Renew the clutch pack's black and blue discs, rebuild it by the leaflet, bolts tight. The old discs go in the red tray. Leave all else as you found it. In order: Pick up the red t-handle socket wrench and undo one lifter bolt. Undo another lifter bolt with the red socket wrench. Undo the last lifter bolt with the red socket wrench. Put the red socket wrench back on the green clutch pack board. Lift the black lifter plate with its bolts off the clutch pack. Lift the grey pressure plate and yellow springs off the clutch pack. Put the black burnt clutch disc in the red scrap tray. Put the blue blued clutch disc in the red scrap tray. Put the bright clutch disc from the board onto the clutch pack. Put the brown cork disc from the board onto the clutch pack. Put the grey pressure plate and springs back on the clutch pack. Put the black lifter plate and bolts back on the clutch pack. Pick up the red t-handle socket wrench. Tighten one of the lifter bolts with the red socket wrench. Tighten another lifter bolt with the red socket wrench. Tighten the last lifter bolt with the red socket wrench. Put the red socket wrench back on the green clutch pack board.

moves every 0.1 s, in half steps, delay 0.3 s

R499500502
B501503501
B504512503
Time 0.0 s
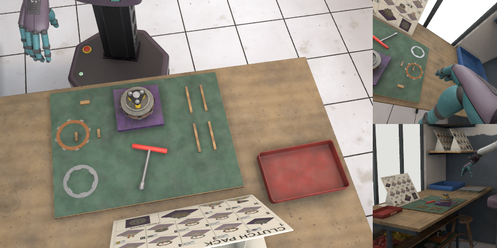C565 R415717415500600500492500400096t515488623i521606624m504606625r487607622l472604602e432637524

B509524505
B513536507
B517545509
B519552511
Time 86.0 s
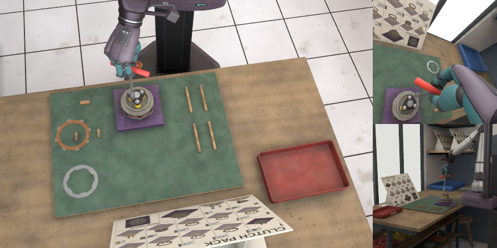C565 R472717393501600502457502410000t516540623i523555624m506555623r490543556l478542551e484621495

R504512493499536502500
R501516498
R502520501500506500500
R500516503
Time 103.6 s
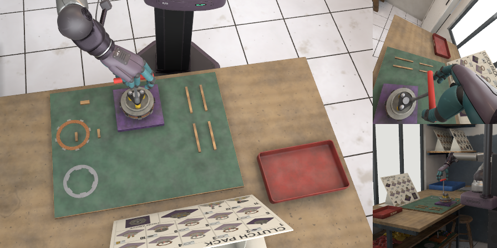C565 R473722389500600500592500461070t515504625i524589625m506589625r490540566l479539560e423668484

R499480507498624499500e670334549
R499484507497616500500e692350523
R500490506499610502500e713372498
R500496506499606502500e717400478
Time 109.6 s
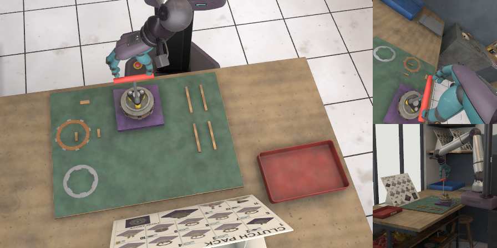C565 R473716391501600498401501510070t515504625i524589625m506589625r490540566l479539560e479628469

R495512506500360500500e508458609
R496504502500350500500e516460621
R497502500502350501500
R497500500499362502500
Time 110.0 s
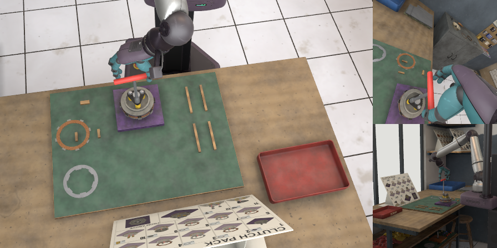C565 R473722391501600499400501508070t515504625i524589625m506589625r490540566l479539560e479629467

R499500502499374502500e494488573
R497498500497386500500
R497498497497390500500e393526546
R497496495496394499500
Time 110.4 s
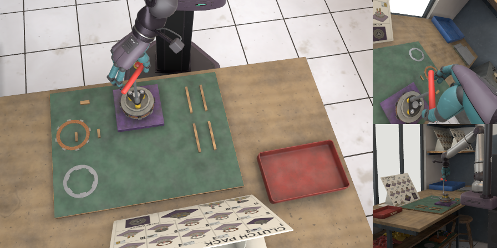C565 R473723391501600501432502427070t515504625i524589625m506589625r490540566l479539560e482622488

R495494493496392499500e299592540
R494490495494392498500e302614530
R497492497496388499500e315636512
R500494497497382497500e327660485
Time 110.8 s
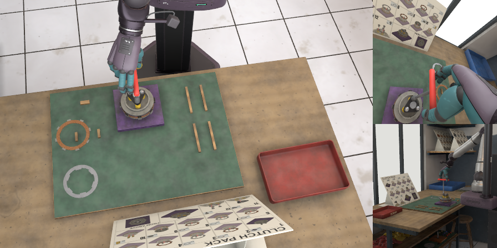C565 R473724391500600503480502402070t515504625i523589625m506589625r490540566l479539560e469626493

R503496497498372499500
R504498495500364497500
R504500498498356499500
R506502500500380497500
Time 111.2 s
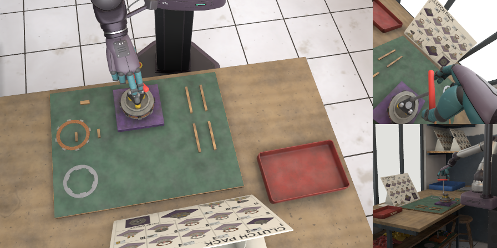C565 R472722390499600501549501413070t515504625i524589625m506589625r490540566l479539560e432653494

R504502501500424497500
hold
hold
hold
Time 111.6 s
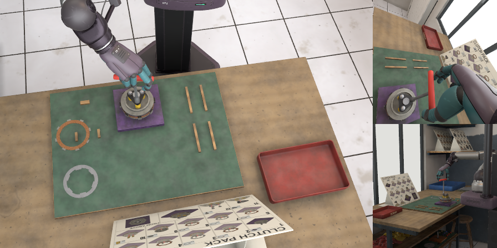C565 R473722389500600500594500467070t515504625i524589625m506589625r490540566l479539560e422673479

hold
R502490501500546503500e504468542
R499482504500594503500
R498476506500628500500
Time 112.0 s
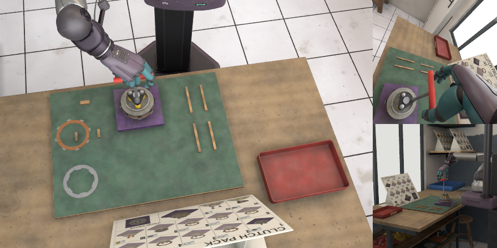C565 R473723389501600500597499476070t515504625i524589625m506589625r490540566l479539560e422674477

R498476509498638499500
R499478507498632499500
R499482507498624499500e665328555
R499484507497618500500e687346529
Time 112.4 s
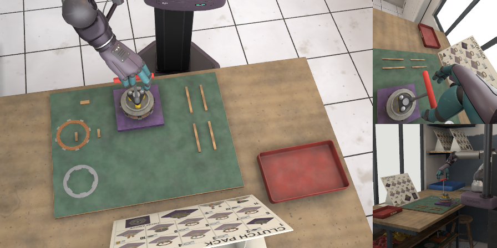C565 R472720389500600501574501433070t515504625i524589625m506589625r490540566l479539560e428657492

R500490506499612502500
R500494506499608502500
R502496504499604502500
R502492504497604500500e651458470
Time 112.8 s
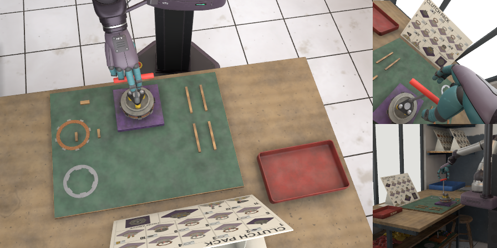C565 R472717390500600501521501402070t515504625i524589625m506589625r490540566l479539560e448636498

R500490506497604500500e587482468
R499492504497612500500e532500456
R499494504499626502500e492512428
R502496501500638503500
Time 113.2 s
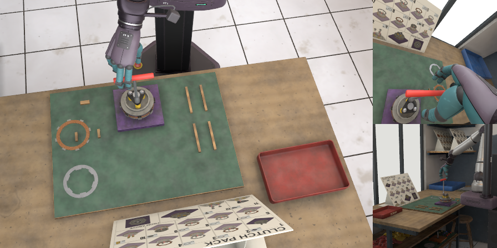C565 R473717391500600502463502407070t515504625i524589625m506589625r490540566l479539560e481622494

R503498500500648503500
R504504501502650504500
R506514502503652503500
R506526505503616503500
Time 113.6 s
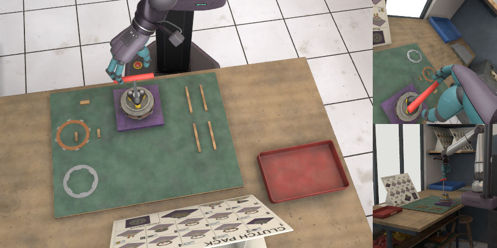C565 R473716391502600500413502451070t515504625i524589625m506589625r490540566l479539560e483623485

R503536505504530501500
R499536504504442501500e497490526
R495524506502382501500e502466582
R495510503500358500500e508456611
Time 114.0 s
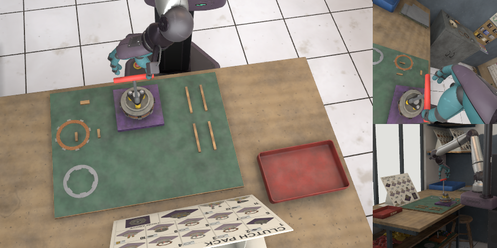C565 R473718391501600498404501530070t515504625i524589625m506589625r490540566l479539560e480630464

R496504502500348500500e518458622
R497500500500352500500
R499500502499366502500
R499498502499380502500
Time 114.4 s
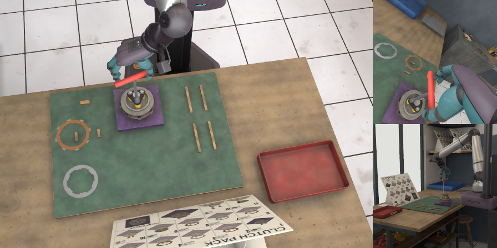C565 R473722391501600500401501486070t515504625i524589625m506589625r490540566l479539560e480626472

R497500500497388500500e456504552
R497498497497392500500
R495498496496394499500e333556543
R495492493496394499500e299586537
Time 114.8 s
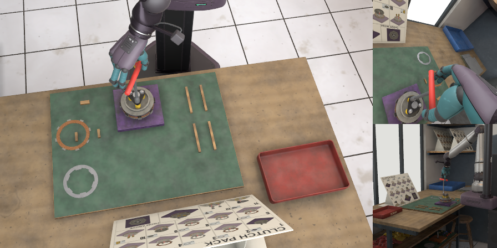C565 R473723391501600502439502421070t515504625i524589625m506589625r490540566l479539560e483622488

R494490495496392499500e298610529
R497490495496390499500e314630511
R500494497497382497500e326656487
R503498497497372497500
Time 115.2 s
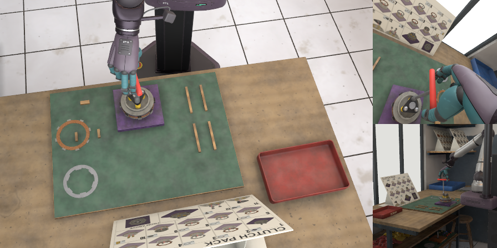C565 R473723390500600502502502400070t515504625i523589625m506589625r490540566l479539560e454633495

R503500497500362497500
R504500498498356499500
R504500498500380497500
R506500500500424497500
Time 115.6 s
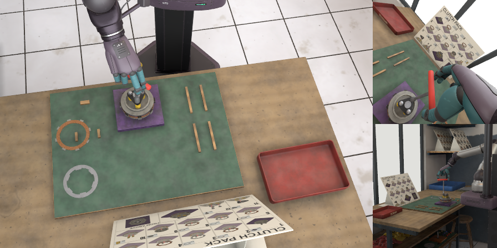C565 R472722390499600501556501417070t515504625i523589625m506589625r490540566l479539560e433651494

hold
hold
hold
hold
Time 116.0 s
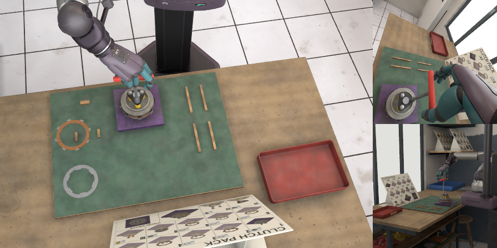C565 R473722389501600500596499471070t515504625i524589625m506589625r490540566l479539560e423672479

R500492503500548503500e505466544
R497484503500594503500
R496476507502628501500
R498476509498638499500
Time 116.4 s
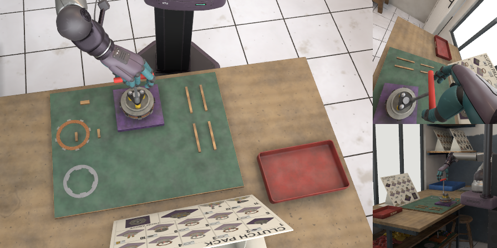C565 R473722389501600500597499476070t515504625i524589625m506589625r490540566l479539560e423673477

R499478507498634499500
R499480507498628499500e671330555
R499482507497620500500e681354530
R502490507497614500500e698376504
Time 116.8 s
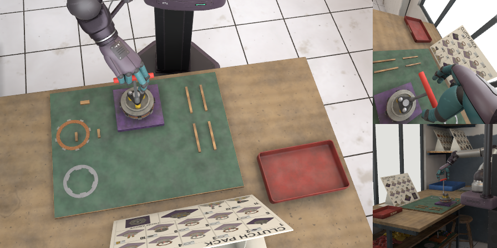C565 R472719389499600501568501426070t515504625i524589625m506589625r490540566l479539560e429656492

R502496507499610502500e711400481
R503496505500608500500
R502492504497608500500
R500490503496606502500e585482464
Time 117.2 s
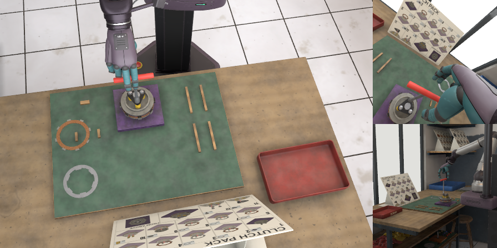C565 R472717390500600501497501400070t515504625i524589625m506589625r490540566l479539560e466626497

R499490504496614502500e526500451
R499494504499628502500
R500498503500642503500
R503498500500648503500
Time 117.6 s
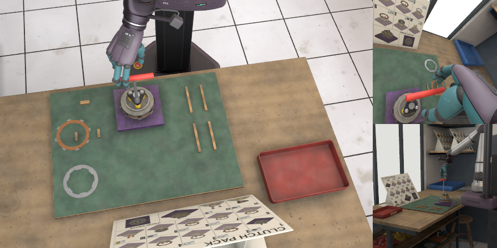C565 R473717391501600501447502415070t515504625i524589625m506589625r490540566l479539560e484621493

R504506501503652503500
R506516502503652503500
R506528505504600501500
R503536505503510503500
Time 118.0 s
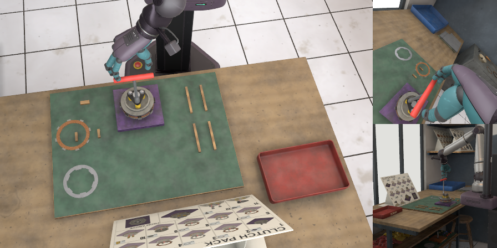C565 R473716391502600499403501474070t515504625i524589625m506589625r490540566l479539560e481624479

R498534506502426501500e498484540
R495522506502376501500e504464589
R495510503500356500500e510458613
R497504500502348501500e519460620
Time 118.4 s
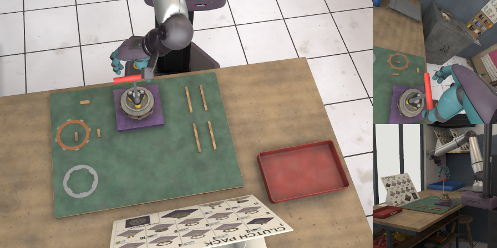C565 R473720391500600499404500528070t515504625i524589625m506589625r490540566l479539560e480630465

R497500500502354501500
R499500502500366500500
R497498500498378499500e486492567
R497498497497386500500e438508552
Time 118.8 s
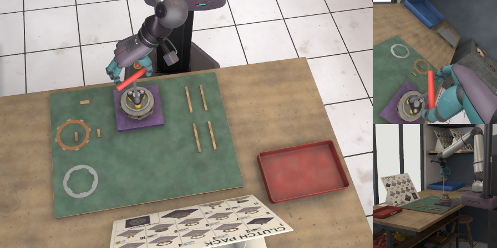C565 R473722391501600500408501462070t515504625i524589625m506589625r490540566l479539560e481625478

R495498496497392500500
R495496496496394499500
R495492496494394498500e296598538
R495492496494392498500e304618526
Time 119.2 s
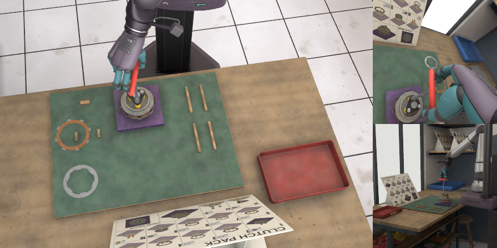C565 R473723391501600502456502410070t515504625i524589625m506589625r490540566l479539560e479623490

R497492495496388499500e317642503
R501496496497378497500e333666475
R504496495498370499500
R503498497498360499500
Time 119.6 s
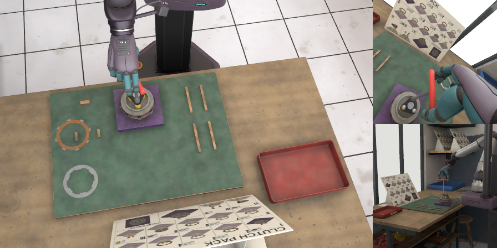C565 R472723390500600501514501401070t515504625i524589625m506589625r490540566l479539560e451635496

R504500498498360499500
R504502501500392497500e467602402
R504502501501436498500
hold
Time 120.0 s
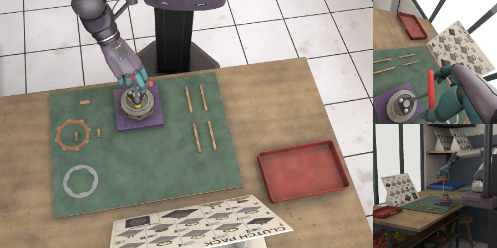C565 R472722389499600500581500442070t515504625i524589625m506589625r490540566l479539560e424667485

hold
hold
hold
R500490503500548500500
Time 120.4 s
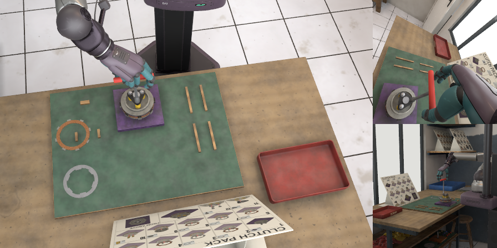C565 R473722389500600500597500476070t515504625i524589625m506589625r490540566l479539560e422674477

R499482504500596500500
R496476507500628500500e551372613
R498476509500638500500e593342604
R499478507498634499500e635328579
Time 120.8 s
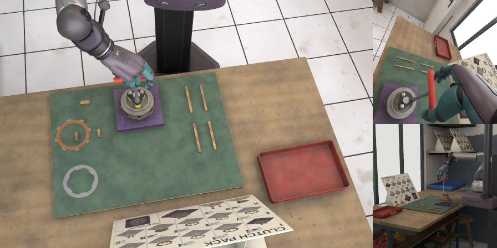C565 R473722389500600500594500465070t515504625i524589625m506589625r490540566l479539560e423669483

R500480506497628500500e668328555
R500482506497620500500e681350530
R502490507499616502500e702372502
R500496506500614500500
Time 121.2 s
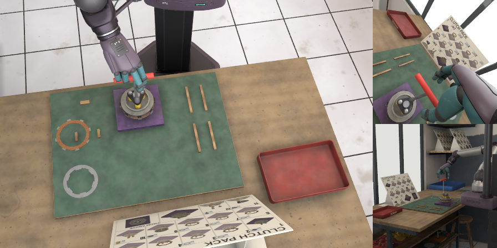C565 R472718390500600501552501415070t515504625i524589625m506589625r490540566l479539560e434649495

R503496505499612502500
R502492504497610500500e649458466
R500490506496610502500e583484463
R499492504496620502500e521502444
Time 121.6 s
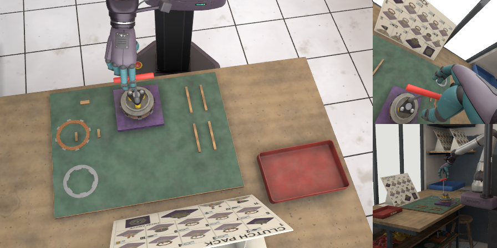C565 R472717391500600502488502401070t515504625i524589625m506589625r490540566l479539560e465627497

R500494503499632502500
R502496501500644503500
R503498503502650504500
R506508502503652503500
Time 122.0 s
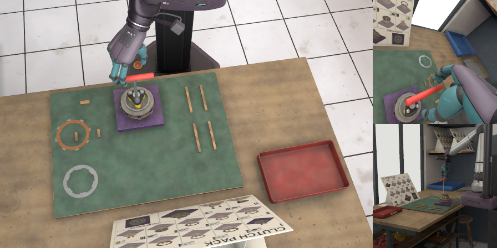C565 R473716391502600501432502427070t515504625i524589625m506589625r490540566l479539560e484622491

R507520504503648503500
R505530504503584503500
R502538504503492503500
R496532505503412500500e498478553
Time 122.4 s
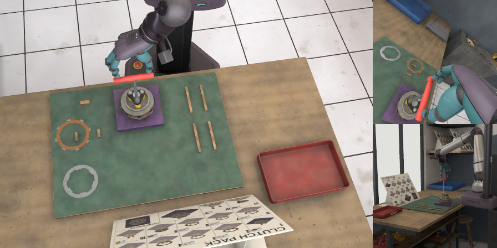C565 R473716391501600499400501500070t515504625i524589625m506589625r490540566l479539560e480626472

R495518506503368500500e503462596
R495508503502352501500e509458617
R496502502500348500500
R499500502500358500500
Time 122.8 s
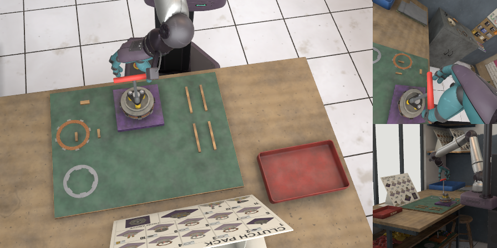C565 R473722391501600499400501508070t515504625i524589625m506589625r490540566l479539560e479628470

R499498502499372502500
R498500499497384500500e480496561
R497500497497390500500
R495500496497394500500e367538543
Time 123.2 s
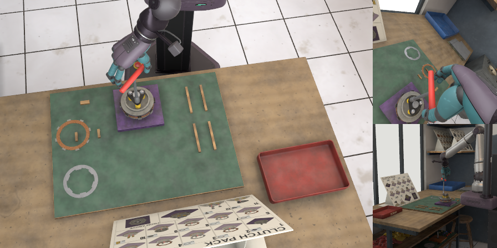C565 R473722391501600501420502440070t515504625i524589625m506589625r490540566l479539560e481623484

R495496496496394499500
R495492496496392499500e295602536
R495490496494390498500e309620522
R498492496497386497500e324642498
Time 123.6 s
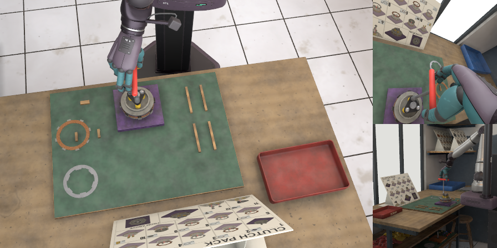C565 R473723391500600502471502404070t515504625i524589625m506589625r490540566l479539560e474624492

R501496496497378497500e337666470
R504498495498370499500
R503500497498360499500
R504500498498362499500e440644387
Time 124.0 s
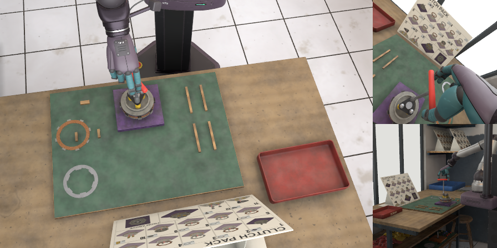C565 R472722390499600501539501408070t515504625i524589625m506589625r490540566l479539560e435648495

R506500500500396497500
hold
hold
hold
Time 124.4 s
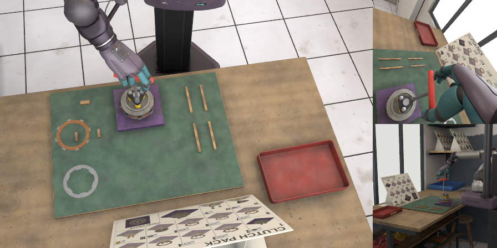C565 R472722389500600499592500460070t515504625i524589625m506589625r490540566l479539560e422672480

hold
R502500501
R500496503502524501500
R499488504500570503500
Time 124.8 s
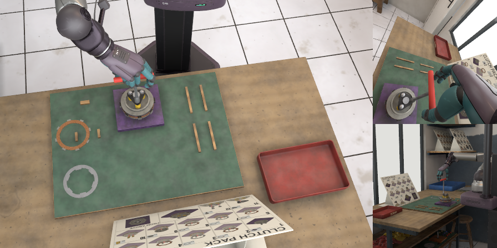C565 R473722389501600500597499476070t515504625i524589625m506589625r490540566l479539560e422674477

R498480506500612503500e534394602
R496476507499636502500e572352610
R499476507498638499500
R500478506498630499500
